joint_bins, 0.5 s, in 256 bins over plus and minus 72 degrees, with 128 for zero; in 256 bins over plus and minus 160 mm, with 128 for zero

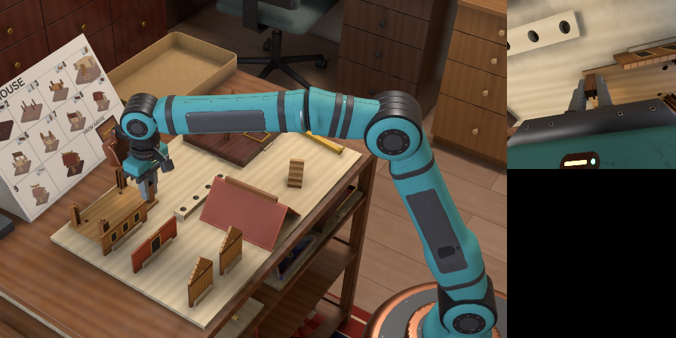R joints -27 22 77 0 81 27, 778 369 911, 0 0 -100, 0 100 0, 18. Base. Camera -159 1347 2116, 42 -64 -64, -83 -56 2

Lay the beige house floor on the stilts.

131 125 117 128 142 125 0 128 128 128
